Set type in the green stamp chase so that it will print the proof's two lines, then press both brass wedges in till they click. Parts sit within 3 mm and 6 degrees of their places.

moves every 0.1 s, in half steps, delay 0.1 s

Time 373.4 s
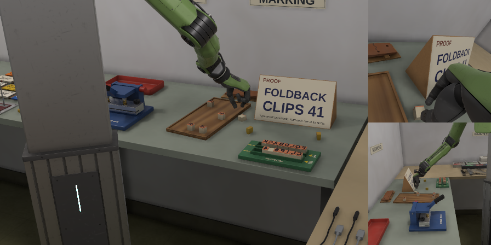C524 R535687702502599515600497506004t515533625i516561625m506543574r490540566e500598633

R503504505506538500500
R504504507506548500500
R500504506507554498500
R501504504507556498500
R499504504507556496500
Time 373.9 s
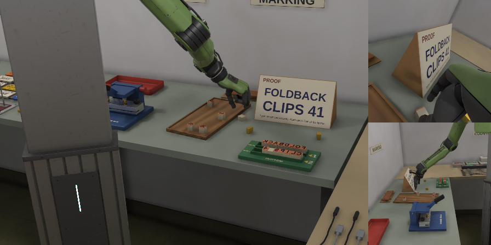C524 R536689704510598519593498465016t515525625i515568625m506544574r490540566e494604642

R499504504507556496500
R497506503507554496500
R499506504505552495500
R499506502505542495500
R499504502503532497500
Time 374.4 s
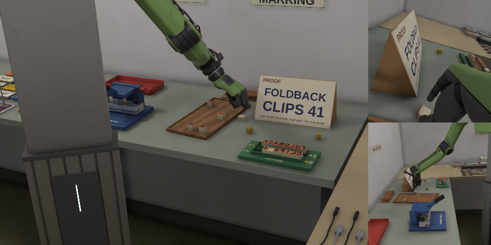C524 R536690705521596518570498428016t515525625i515569625m506544574r490540566e488607653

R500502500501518498500
R500500500
hold
hold
R505506497
R512514495
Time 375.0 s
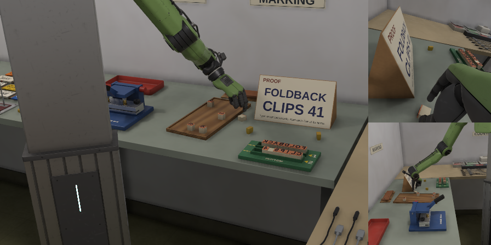C524 R537691704524596516561498421016t515525625i515569625m506544574r490540566e486607658

R512516495501500502500
R509516496499502502500
R507516498497502503500
R504516501497500505500
R501518502496500507500
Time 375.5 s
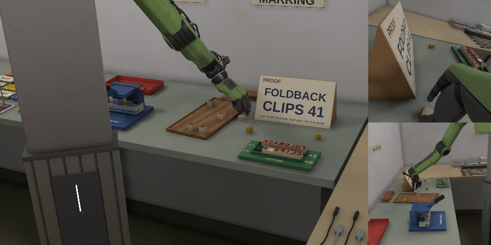C524 R539695703522596515561499421016t515525625i515569625m506544574r490540566e485607664

R499518502496500507500
R501516502495500509500
R502514501495500509500
R500506500497500505500
hold
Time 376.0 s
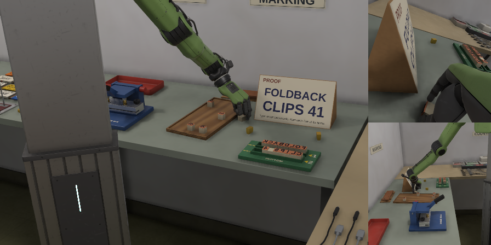C524 R539700704515598511561500420016t515525625i515569625m506544574r490540566e483605673

hold
Rt500505500i500495500
R500500500t500506500
Rt500506500i500494500
Rt500503500i500497500
